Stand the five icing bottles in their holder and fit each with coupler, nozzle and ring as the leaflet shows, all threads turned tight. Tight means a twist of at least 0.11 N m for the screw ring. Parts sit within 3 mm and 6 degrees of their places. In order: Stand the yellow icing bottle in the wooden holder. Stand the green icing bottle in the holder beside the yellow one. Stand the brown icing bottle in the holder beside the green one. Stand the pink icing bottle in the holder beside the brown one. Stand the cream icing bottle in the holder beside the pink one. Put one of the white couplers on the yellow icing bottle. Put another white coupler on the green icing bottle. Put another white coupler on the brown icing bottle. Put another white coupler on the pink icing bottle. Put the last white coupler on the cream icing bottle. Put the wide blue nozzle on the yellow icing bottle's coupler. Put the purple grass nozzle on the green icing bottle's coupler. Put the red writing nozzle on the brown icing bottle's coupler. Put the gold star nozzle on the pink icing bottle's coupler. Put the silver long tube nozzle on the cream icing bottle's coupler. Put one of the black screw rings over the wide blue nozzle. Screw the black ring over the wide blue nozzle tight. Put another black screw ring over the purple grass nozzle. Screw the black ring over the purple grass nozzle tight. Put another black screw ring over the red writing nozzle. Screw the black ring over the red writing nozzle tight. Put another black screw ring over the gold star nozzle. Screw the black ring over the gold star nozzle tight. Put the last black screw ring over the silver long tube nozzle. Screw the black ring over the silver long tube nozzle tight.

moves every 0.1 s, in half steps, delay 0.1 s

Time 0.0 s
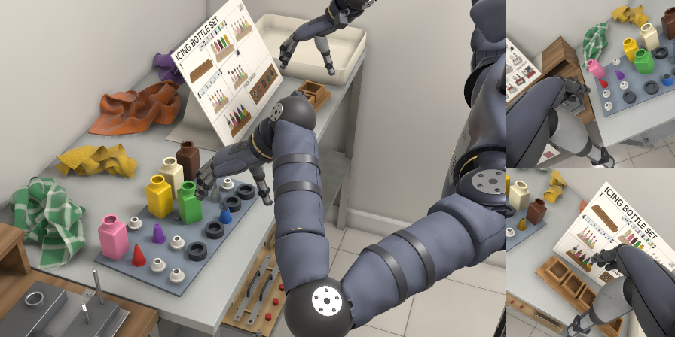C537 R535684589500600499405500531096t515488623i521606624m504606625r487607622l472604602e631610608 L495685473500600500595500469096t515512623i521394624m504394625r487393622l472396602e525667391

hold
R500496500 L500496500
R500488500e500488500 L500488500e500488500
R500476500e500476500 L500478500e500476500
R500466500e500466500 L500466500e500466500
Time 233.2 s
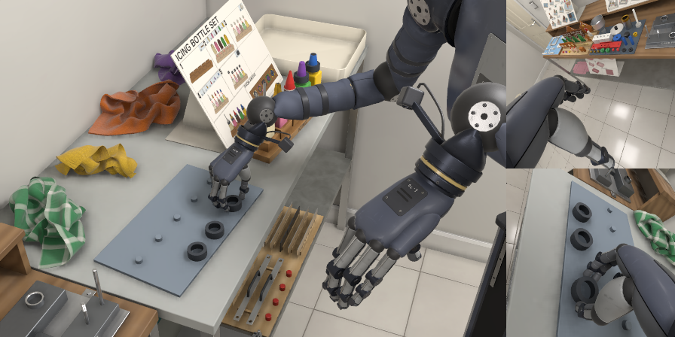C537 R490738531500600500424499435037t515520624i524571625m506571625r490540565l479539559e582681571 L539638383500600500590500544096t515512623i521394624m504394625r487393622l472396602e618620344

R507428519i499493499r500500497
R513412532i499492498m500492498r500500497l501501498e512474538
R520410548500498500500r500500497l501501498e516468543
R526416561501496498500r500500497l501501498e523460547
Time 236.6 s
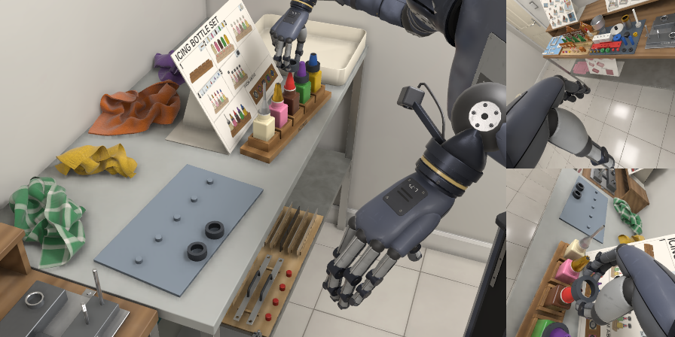C537 R527701622500600500444500417035t516520624i524570626m506571625r490543556l478542551e597654596 L539637383500600500590500544096t515512623i521394624m504394625r487393622l472396602e619620344

R498556499500462500500
R501544498500462500500
R501530498500470500500
R501518498500482500500
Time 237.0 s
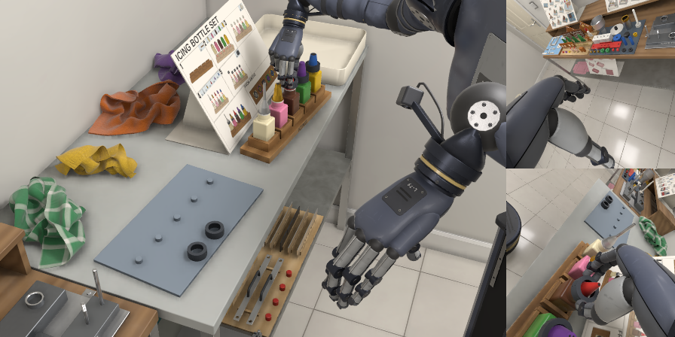C537 R527713622500600500469500405035t516520624i524570626m506571625r490543556l478542551e589654597 L539637383500600500590500544096t515512623i521394624m504394625r487393622l472396602e619620344

R500508500500490500500
R500504500
Rt500515497
hold
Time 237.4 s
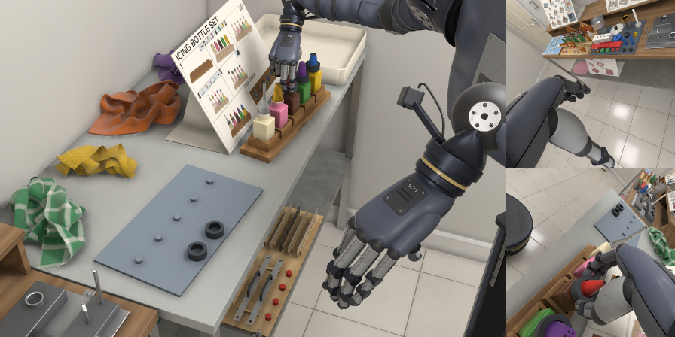C537 R526714622500600500475500403035t516520624i524570625m506570625r490543556l478542551e587653597 L539638383500600500590500544096t515512623i521394624m504394625r487393622l472396602e619620344

hold
R500504500500546500500
R500504500500590500500e585538473
R504504500500608500500
R502504501500610500500
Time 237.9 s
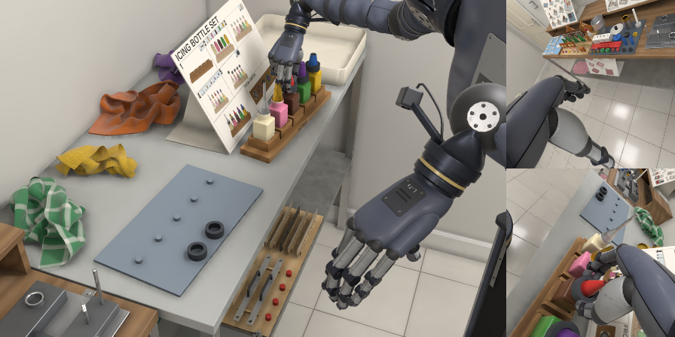C537 R526714621500600500438500421035t515520624i524570625m506570625r490543556l478542551e600659592 L539638383500600500590500544096t515512623i521394624m504394625r487393622l472396602e618620344

R501504503500612500500
R501502503500612500500
R501502503500610500500
R501502503499610502500e534548434
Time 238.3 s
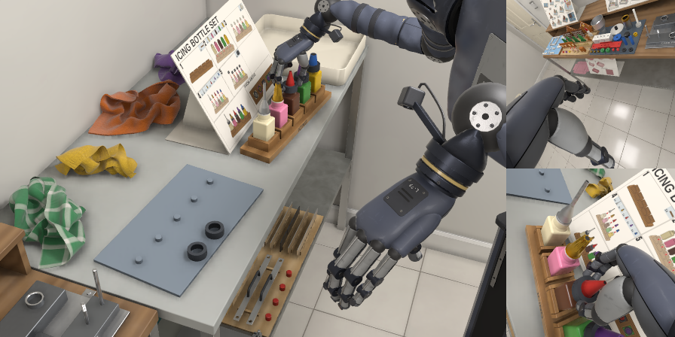C537 R526714622501600500400501491035t514520624i524570625m506570625r490543556l478542551e615667581 L539638382500600500590500544096t515512623i521394624m504394625r487393622l472396602e618620344

R503502502501610503500
R503502502502610501500e476570421
R502502501500610500500
R502502501500612500500
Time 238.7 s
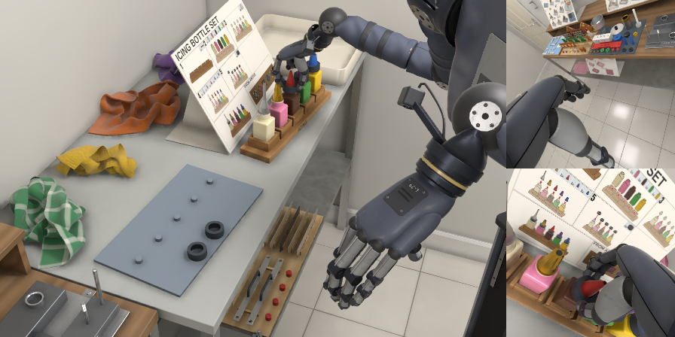C537 R526714622500600500424500565035t514520624i524570625m506570625r490543556l478542551e611681565 L539637382500600500590500544096t515512623i521394624m504394625r487393622l472396602e618620344

R502502501500612500500
R503502502501612498500
R504502500501610498500t503515497i498492498m500493498
R503500499500602500500
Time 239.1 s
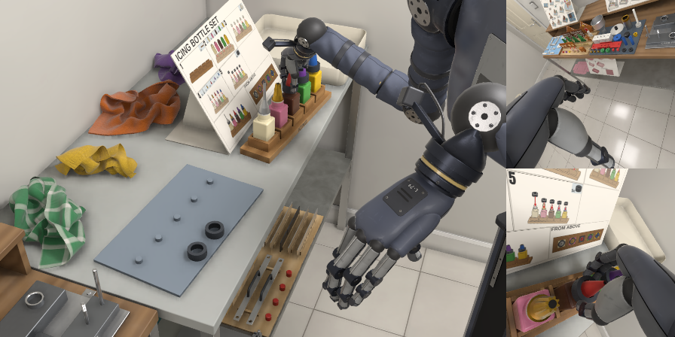C537 R526714622499600500495500600035t515520624i524570625m506570625r490543556l478542551e589690553 L539637382500600500590500544096t515512623i521394624m504394625r487393622l472396602e618620344

R503500499500566500500
R503500499501526498500
hold
hold
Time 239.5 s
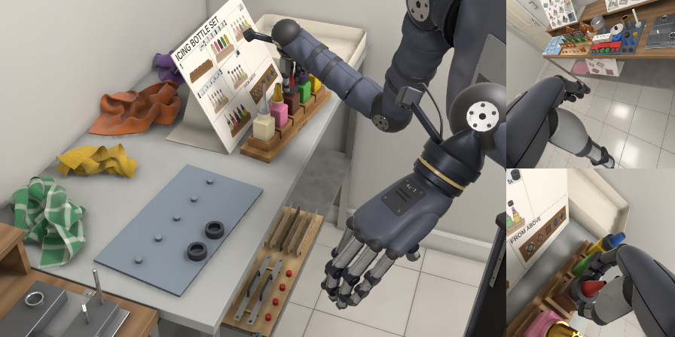C537 R527714622500600500533500594035t516520624i523570625m506570625r490543556l478542551e580691551 L539638383500600500590500544096t515512623i521394624m504394625r487393622l472396602e618620344

hold
R500498500t501511499i499495499m500496499
Rt500503500i500498500m500499500e503498507
R500496500t500499500i500501500m500501500
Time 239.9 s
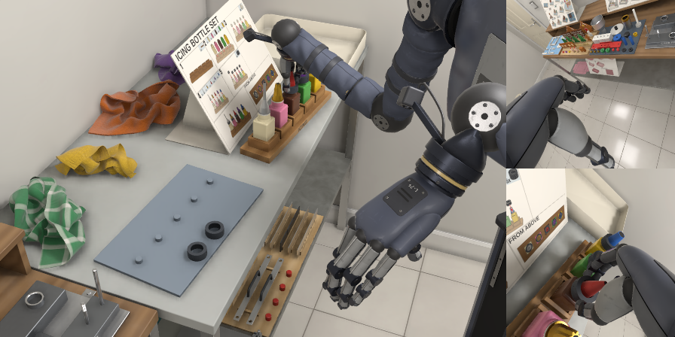C537 R527714622500600500534500594036t516520624i523570625m506570625r490543556l478542551e580690552 L539638383500600500590500544096t515512623i521394624m504394625r487393622l472396602e618620344

R501496498500494500500t500498500i500502500m500502500
R501496498500456500500t500497500i500503500m500503500
R501498498500414500500t500496500i500504500m500504500
R503498499499396502500e614482533
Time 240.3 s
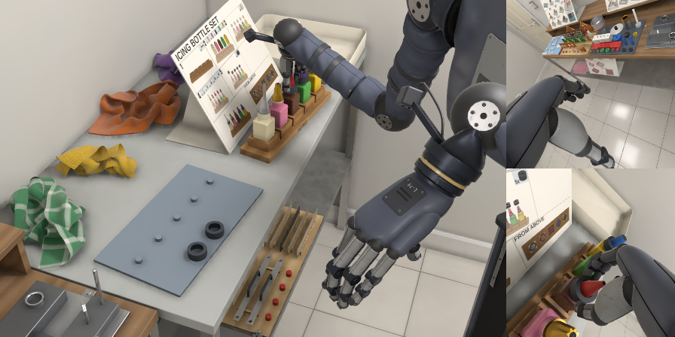C537 R526714622500600500512500599042t516517624i524573626m506573625r490543556l478542551e590690553 L539638383500600500590500544096t515512623i521394624m504394625r487393622l472396602e618620344

R504498500499392502500t500499500
R502498501499390502500
R499498502499392502500
R499498502501392503500
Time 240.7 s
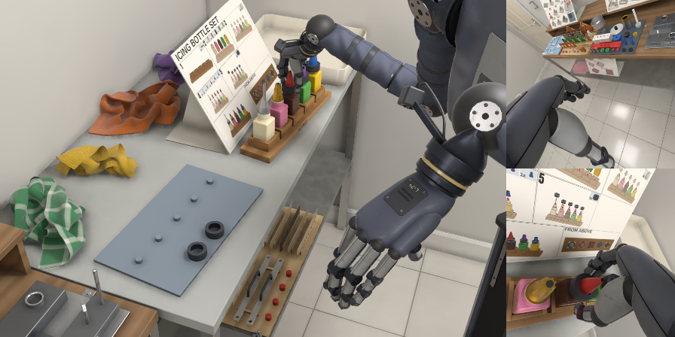C537 R527714622501600500437501577046t516515624i524576626m506576625r490543556l478542551e612681565 L539637383500600500590500544096t515512623i521394624m504394625r487393622l472396602e618620344

R499498502501392503500
R501498503499392502500e515430578
R499498502499392502500
R497500501499392502500
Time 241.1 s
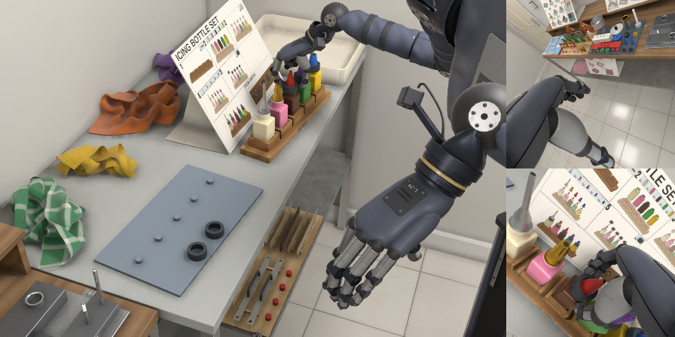C537 R527714622501600500400501508046t516515624i524576626m506576625r490543556l478542551e616666582 L539638383500600500590500544096t515512623i521394624m504394625r487393622l472396602e619620344

R497502501499392502500e435462559
R497502501499392502500
R497502501499392502500
R498500499500392500500i500502500m500502500r500499502l500499501
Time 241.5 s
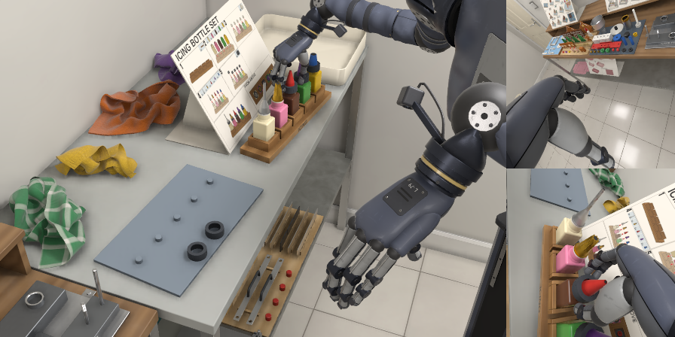C537 R527714622500600500425500433046t516515624i524576626m506576625r490543556l478542551e600658594 L539637383500600500590500544096t515512623i521394624m504394625r487393622l472396602e618620344

R497500498500398500500r500498506l501498505
R498500499500436500500r500499505l500499503
Rt499501500r500499503l501498505
Rr500500502l500499504
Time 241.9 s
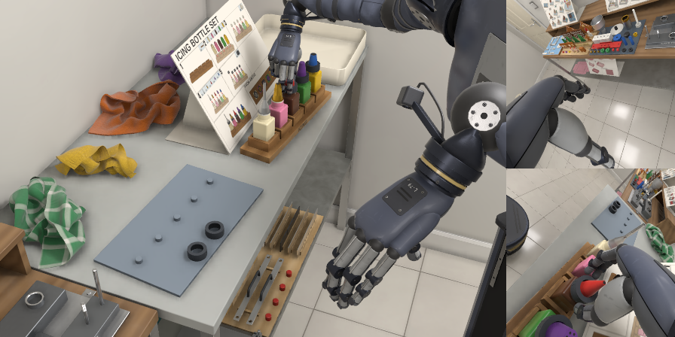C537 R526714622500600499475499403048t516515624i524578626m506578626r490541561l478541555e587652598 L539638383500600500590500544096t515512623i521394624m504394625r487393622l472396602e618620344

Rr500500502
Rr500500502
Rr500500502l501500502
Rt500505500i500495500m500495500r500499503
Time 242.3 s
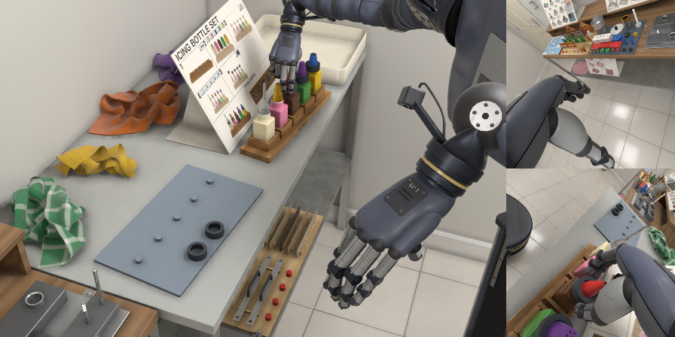C537 R527714622500600500474500403047t515516624i524578626m506578626r490541563l478539558e587652598 L539637383500600500590500544096t515512623i521394624m504394625r487393622l472396602e618620344

hold
Rt500505500i500494500m500495500
Rt500499500i500494500m500494500
Ri500494500
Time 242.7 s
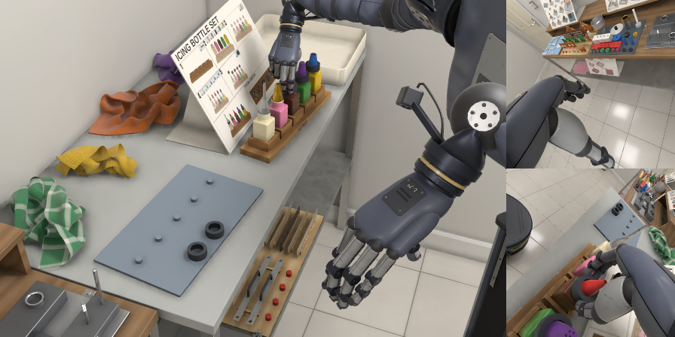C537 R526714622500600500474500403039t515519625i524573626m506573626r490540566l479539560e587652598 L539637383500600500590500544096t515512623i521394624m504394625r487393622l472396602e618620344

Rt500502500i500499500m500499500
Rt501510499i500498499m500499499r500500499l500500499
Rt501516497i499497498m500497498r500500497l500500497
Rt501517496i499493498m500494497
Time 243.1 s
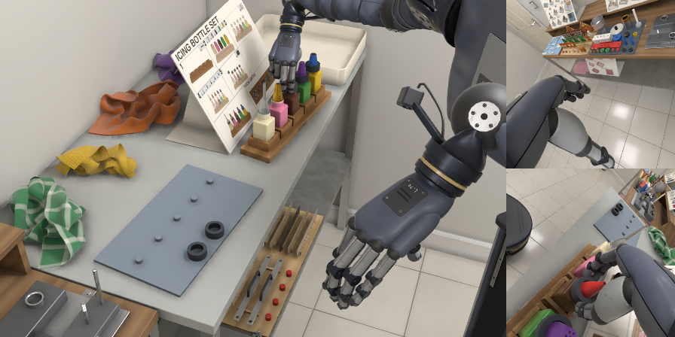C537 R526714622500600500474500403037t515519625i524571626m506572626r490540565l479539559e587652598 L539638383500600500590500544096t515512623i521394624m504394625r487393622l472396602e618620344

Rt501515497r500500497
R500498500500524500500i499491499m499492498r500500497l501501497
R498500499500566500500
R501500498500596500500r500500497
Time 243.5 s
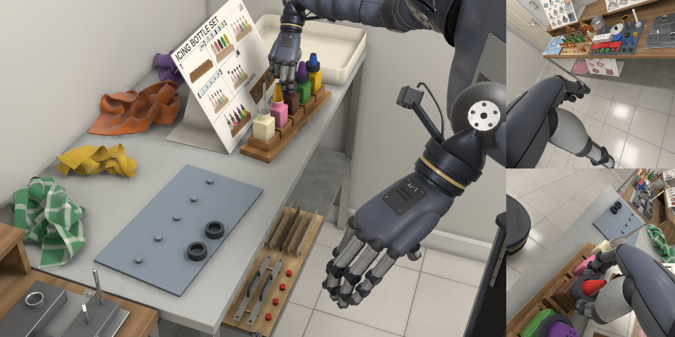C537 R526715622500600500461500408036t515521624i524571625m506572625r490540561l479540556e593655596 L539638383500600500590500544096t515512623i521394624m504394625r487393622l472396602e618620344

R503500499500606500500m500493498r500500497l500500498
R502500501502608501500
R499500502502608501500t502515497r500501498l500500498
R499500502500608500500
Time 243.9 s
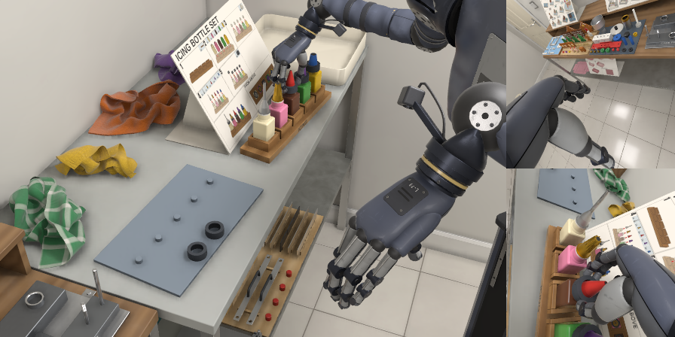C537 R526715622500600500407500462036t514521624i524570626m506571625r491540558l479540553e612664586 L539637383500600500590500544096t515512623i521394624m504394625r487393622l472396602e618620344

R502500501500606500500
R502500501500604500500r499501499l500501499
R502500501499606502500e495562431
R502502501500608500500
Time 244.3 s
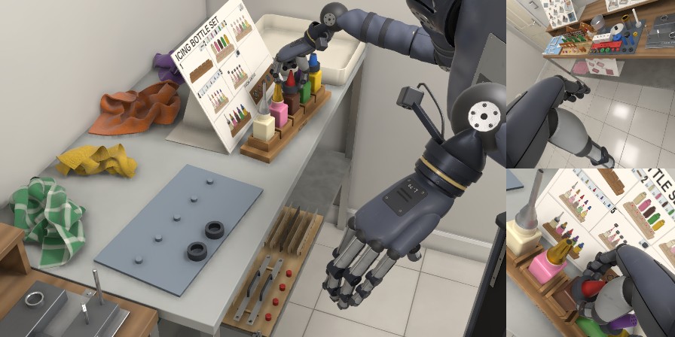C537 R527715622500600500408500539036t515521624i524570626m506571625r490541557l479541552e618673573 L539637383500600500590500544096t515512623i521394624m504394625r487393622l472396602e618620344

R500502500501608498500i499492498r500501499l500501499
R500502500501608498500
R502502501501610498500
R503502499499610497500
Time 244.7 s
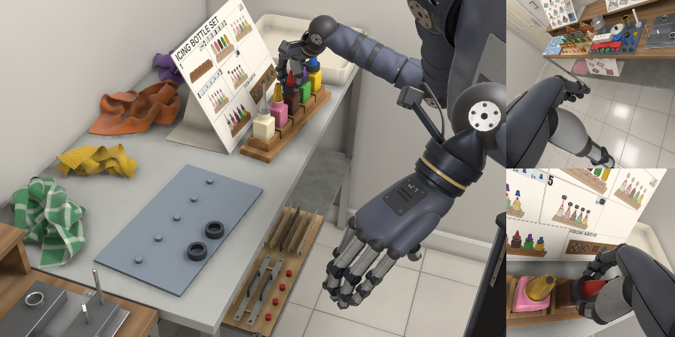C537 R526715622499600500464500593035t515521624i524570626m506571625r490542556l478542551e601687559 L539638382500600500590500544096t515512623i521394624m504394625r487393622l472396602e618620344

R503500499498610499500
R501500498499588497500
R501500498499546497500
hold
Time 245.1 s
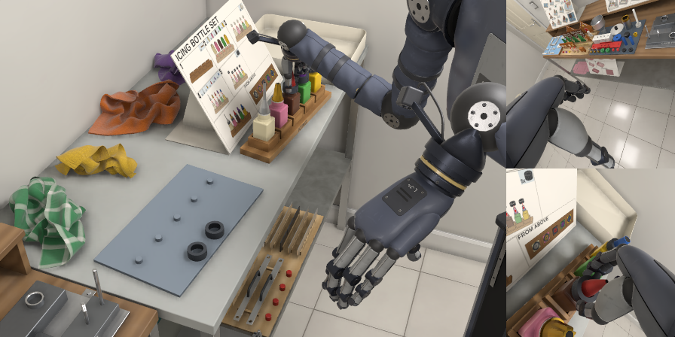C537 R527715622499600501532500595035t515521624i524570626m506571625r490542556l478542551e582690553 L539638383500600500590500544096t515512623i521394624m504394625r487393622l472396602e618620344

hold
hold
hold
hold
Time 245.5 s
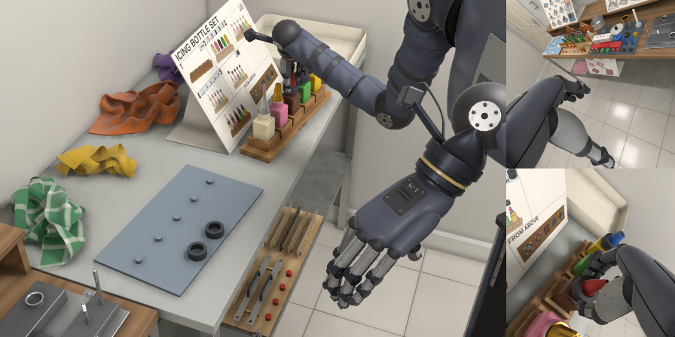C537 R527715622499600500534500594035t515521624i524570626m506571625r490542556l478542551e582690553 L539637383500600500590500544096t515512623i521394624m504394625r487393622l472396602e618620344

R500498500t502512498i499494499m500495499r500501500
R500496500t501505500i500498500m500498500
R501496498t500499500i500501500m500501500r500499500
R499494497500492500500t500498500i500502500m500502500r500499500
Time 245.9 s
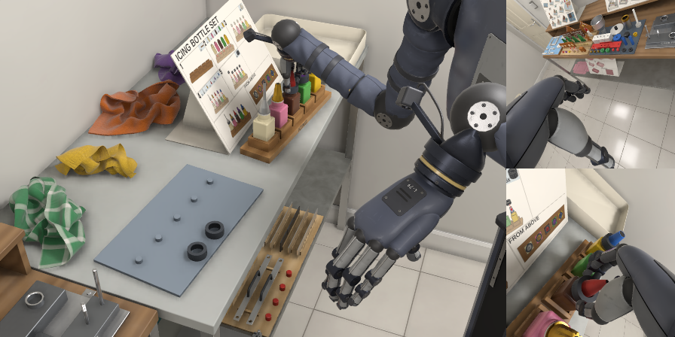C537 R527714622500600500534500594037t515520625i524571626m506572626r490543556l478542551e582690553 L539638383500600500590500544096t515512623i521394624m504394625r487393622l472396602e618620344

R499496497500456500500t500497500i500503500m500503500e551496513
R501498498500416500500t500496500i500504500m500504500
R504500500500396500500i500506500m500504500r500498502l500499501
R503498502500392500500t500499500i500504500r500499506l501498505
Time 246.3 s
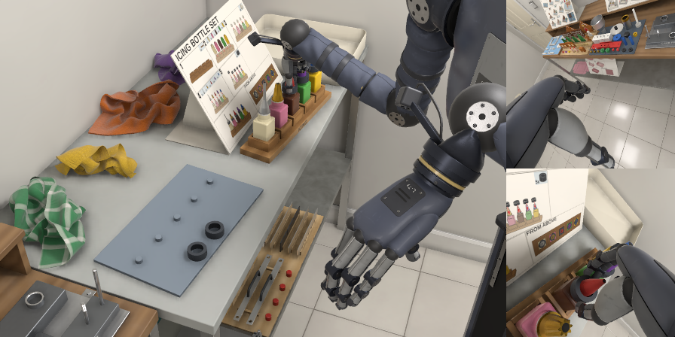C537 R527714622500600500493500600044t515516625i524575626m506576626r490542556l478542551e598688557 L539638383500600500590500544096t515512623i521394624m504394625r487393622l472396602e618620344

R502500501499390502500r500499505l500498504
R499500502499390502500r500500504l501498506
R499500502499392502500r500500502
R499498502499392502500r500500502l501499504
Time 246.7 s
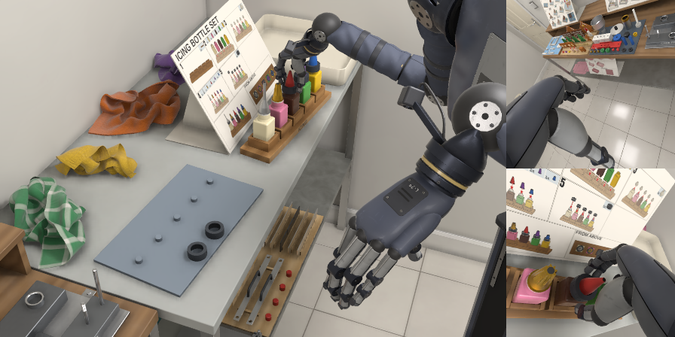C537 R527714622501600500422501563047t515516625i524578626m506577626r490540562l479539557e616675571 L539638383500600500590500544096t515512623i521394624m504394625r487393622l472396602e619620344

R501498503499394502500r500500502l500500502e518426577
R501498503499396502500r500500502
R497500501499394502500r500500502
R496500500499392502500r500500502
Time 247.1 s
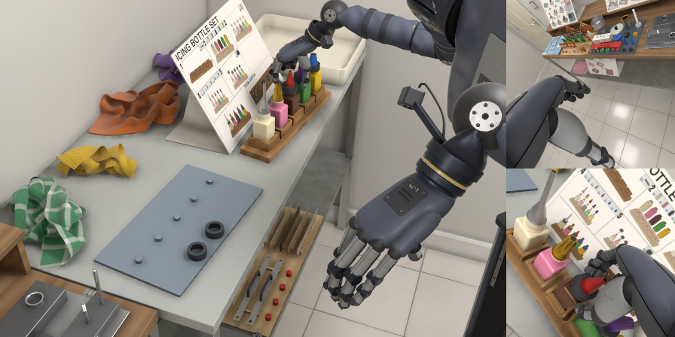C537 R527714622501600500401501489047t515516625i524578626m506577626r490540564l479539559e615661586 L539637383500600500590500544096t515512623i521394624m504394625r487393622l472396602e618620344

R497502501499392502500
R497502501499392502500
R498502499500392500500
R498502499500398500500
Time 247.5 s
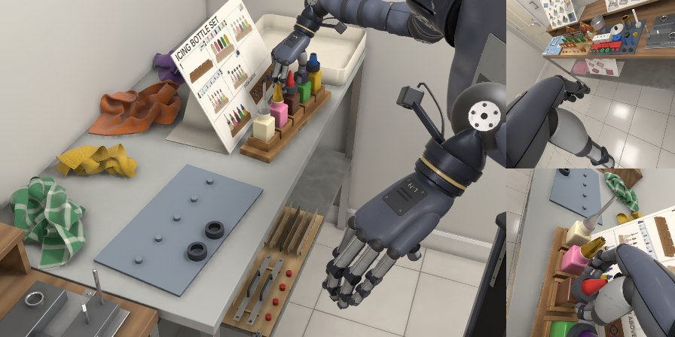C537 R527715622500600500439500421047t515516625i524578626m506577626r490540566l479539559e596654597 L539637383500600500590500544096t515512623i521394624m504394625r487393622l472396602e618620344

R498500499500434500500
R500498500500474500500
hold
hold
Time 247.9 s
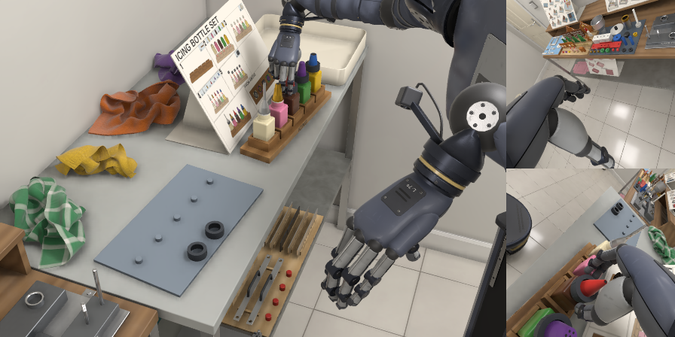C537 R526715622499600500475500403047t515516625i524578626m506577626r490540566l479539559e588651599 L539638383500600500590500544096t515512623i521394624m504394625r487393622l472396602e618620344

hold
hold
Rt500506500i499494500m500494500
hold
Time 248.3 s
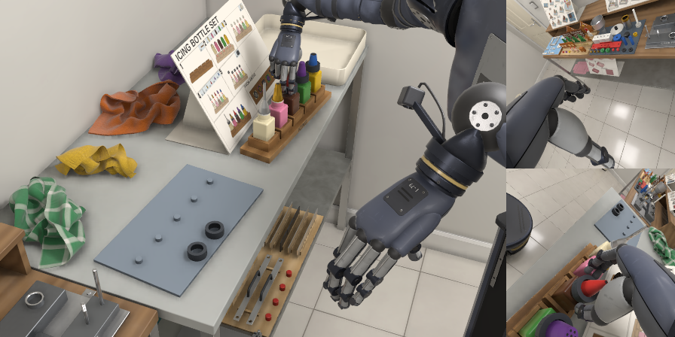C537 R526715622499600500475500403047t515516625i524578626m506577626r490540566l479539559e588651599 L539638383500600500590500544096t515512623i521394624m504394625r487393622l472396602e618620344

Ri500494500m500494500
Rt501500500i500493500m500494500
Rt501504499i500497499m500498499
Rt501510498i499496499m500496498r500500498l500500498
